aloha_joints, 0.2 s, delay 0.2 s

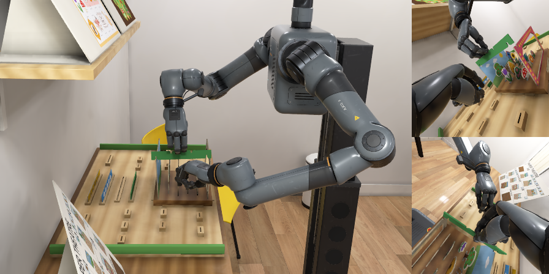R joints 48 20 -57 109 64 -82 -11, 408 119 194, -5 -17 -98, -10 98 -17, 0, tips 15 33 126, 23 44 117, 6 46 116, -12 33 67. L joints -40 45 -5 115 -55 27 80, 376 238 122, 41 -34 -85, -66 54 -53, 5, tips 19 -52 119, 26 -73 125, 6 -73 125, -12 -33 68. Torso joints 811. Base. Camera 301 1515 704, 2 -95 -31, -100 -3 3
[-0.705, 0.789, -0.091, 2.006, -0.952, 0.474, 1.389, 0.05, 0.019, -0.052, 0.119, 0.026, -0.073, 0.125, 0.006, -0.073, 0.125, -0.012, -0.033, 0.068, 0.837, 0.354, -0.995, 1.901, 1.110, -1.430, -0.200, 0.00, 0.015, 0.033, 0.126, 0.023, 0.044, 0.117, 0.006, 0.046, 0.116, -0.012, 0.033, 0.067, 0.811, 0.000, 0.000, 0.000]

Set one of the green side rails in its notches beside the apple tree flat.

[-0.704, 0.789, -0.091, 2.005, -0.951, 0.475, 1.389, 0.05, 0.019, -0.052, 0.119, 0.026, -0.073, 0.125, 0.006, -0.073, 0.124, -0.012, -0.033, 0.068, 0.825, 0.350, -1.005, 1.878, 1.106, -1.413, -0.209, 0.00, 0.018, 0.057, 0.118, 0.023, 0.037, 0.113, 0.006, 0.038, 0.110, -0.012, 0.033, 0.068, 0.811, 0.000, 0.000, 0.000]
